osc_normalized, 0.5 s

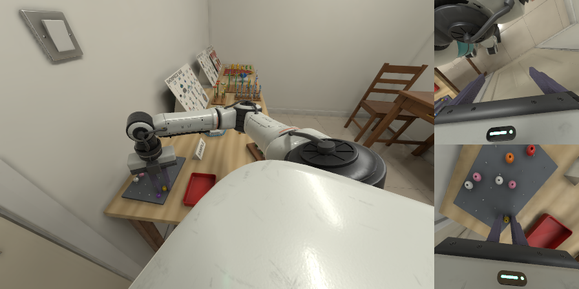R 438 -252 25, 0 0 -100, -66 -75 0, 23. L 195 285 290, 0 0 -100, 0 100 0, 128. Base. Head -60 39. Camera 113 -74 487, 39 -67 -63, -87 -50 0

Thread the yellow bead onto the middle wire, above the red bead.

[0.000, 0.000, 0.024, 0.000, 0.000, 0.000, 0.78, 0.000, 0.000, 0.000, 0.000, 0.000, 0.000, -1.00, 0.000, 0.000, 0.000, 0.000, 0.000]
